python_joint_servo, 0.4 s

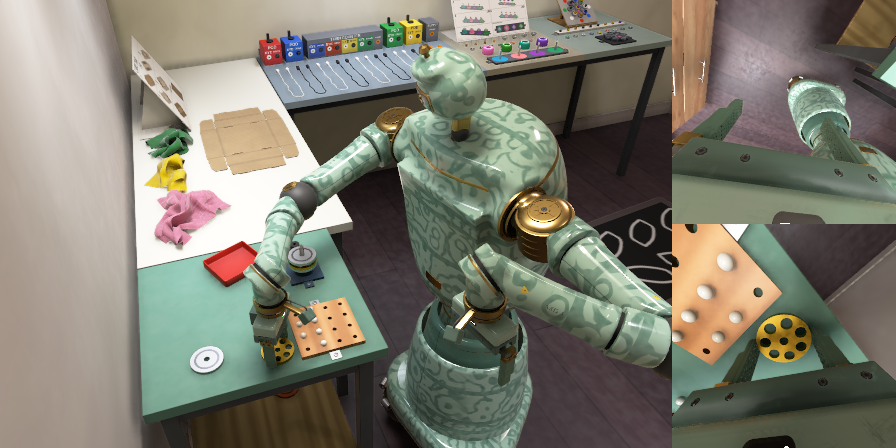R joints 86 1 -72 62 106 -119 -40, 588 6 14, 1 0 -100, 68 74 0, 71. L joints 87 84 -58 144 151 -128 107, 313 320 136, -9 0 -100, 0 -100 0, 110. Torso joints 213. Base. Camera 843 780 924, -38 -71 -59, -87 50 -4
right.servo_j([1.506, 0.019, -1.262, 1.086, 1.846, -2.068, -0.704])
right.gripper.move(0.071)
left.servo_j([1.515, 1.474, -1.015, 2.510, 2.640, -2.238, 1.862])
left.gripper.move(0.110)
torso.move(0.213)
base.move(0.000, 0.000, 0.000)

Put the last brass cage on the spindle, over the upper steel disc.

right.servo_j([1.609, 0.112, -1.293, 1.250, 2.040, -2.165, -0.383])
right.gripper.move(0.061)
